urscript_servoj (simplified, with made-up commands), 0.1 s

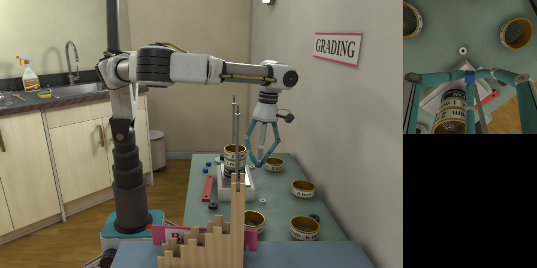R joints 113 61 -116 81 -79 88 0, 548 -401 155, -10 -2 -99, -95 -30 10, 16, tips 0 -15 198, 13 8 198, -11 7 198. Torso joints 302. Base. Camera 356 -1303 569, 0 95 -33, 100 -1 -2
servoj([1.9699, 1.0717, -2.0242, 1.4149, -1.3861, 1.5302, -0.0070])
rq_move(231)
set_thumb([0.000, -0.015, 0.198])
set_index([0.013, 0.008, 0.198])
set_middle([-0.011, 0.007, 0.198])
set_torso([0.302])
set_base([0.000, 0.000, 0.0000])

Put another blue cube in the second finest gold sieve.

servoj([2.0058, 1.0417, -1.9926, 1.4907, -1.3863, 1.5800, -0.1094])
rq_move(252)
set_thumb([0.000, -0.008, 0.196])
set_index([0.005, 0.001, 0.195])
set_middle([-0.004, 0.003, 0.195])
set_base([0.000, 0.000, 0.0002])
